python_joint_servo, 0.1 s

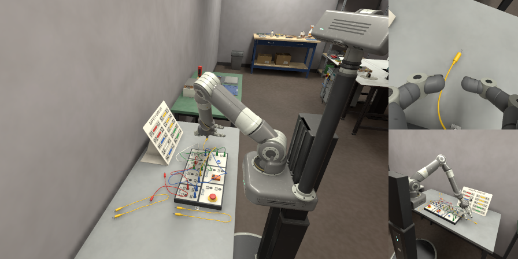R joints 14 51 -39 117 21 -11 117, 388 -529 962, 4 -67 -74, -97 -19 12, 23, tips 0 -24 158, 30 123 158, 0 22 160, -30 124 157. Torso joints 874. Base. Camera 303 886 1844, 10 -85 -51, -99 -13 2
arm.servo_j([0.238, 0.895, -0.687, 2.042, 0.368, -0.195, 2.045])
arm.gripper.move(0.023)
arm.move_thumb(0.000, -0.024, 0.158)
arm.move_index(0.030, 0.123, 0.158)
arm.move_middle(0.000, 0.022, 0.160)
arm.move_ring(-0.030, 0.124, 0.157)
torso.move(0.874)
base.move(0.000, 0.000, 0.000)

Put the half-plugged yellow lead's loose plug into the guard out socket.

arm.servo_j([0.107, 1.085, -0.832, 1.937, 0.521, -0.054, 2.101])
arm.move_thumb(0.000, -0.025, 0.159)
arm.move_index(0.030, 0.125, 0.157)
arm.move_ring(-0.030, 0.125, 0.157)
